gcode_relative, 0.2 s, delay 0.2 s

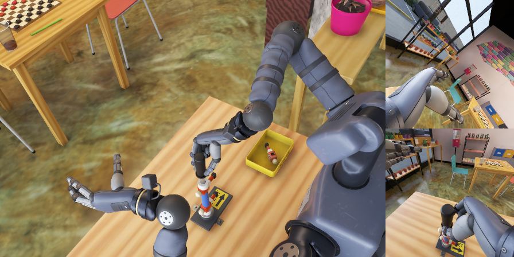R 397 101 268, 1 54 -84, 100 -4 -1, 12, tips 15 26 124, 15 61 125, 7 45 62, -10 43 56, -22 42 51. L 556 298 401, 90 -44 -4, -44 -90 2, 96, tips 15 12 123, 21 -106 124, 4 -106 125, -13 -107 122, -28 -104 102. Camera 53 530 1082, 41 -50 -76, -84 -54 -10

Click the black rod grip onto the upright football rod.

T1 G91 G1 X0.0 Y0.0 Z0.0 A0.0 B0.0 C0.0 S0.0
